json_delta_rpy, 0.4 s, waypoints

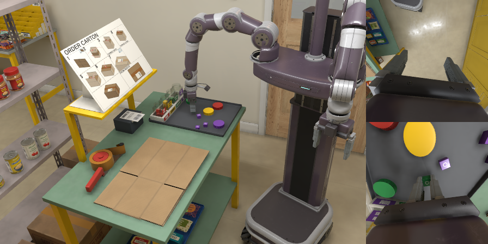R 187 -550 37, 0 1 -100, 73 68 0, 20. L 399 302 304, 0 0 -100, 0 100 0, 94. Base. Camera 1380 639 1080, -57 -61 -56, -69 72 -8

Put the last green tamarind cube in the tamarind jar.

{"right": {"position": {"x": 2.0, "y": -102.0, "z": 91.5}, "rotation": {"roll": 0.1, "pitch": 0.1, "yaw": -16.0}, "grip": 0.00}, "left": {"position": {"x": 0.0, "y": 0.4, "z": -0.1}, "rotation": {"roll": -0.1, "pitch": -0.1, "yaw": 0.0}}}
